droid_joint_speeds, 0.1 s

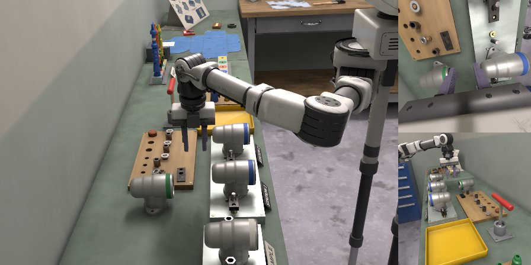R joints -69 97 81 113 80 95 43, 680 90 151, 1 -1 -100, -100 -4 0, 38. Torso joints 625. Base. Camera 600 1145 746, 6 -88 -46, -100 -4 -5

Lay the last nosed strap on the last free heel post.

[0.51, -0.14, 0.33, -0.33, 0.24, -0.20, -0.14, 0.66, 0.000, 0.000, 0.000, 0.00]
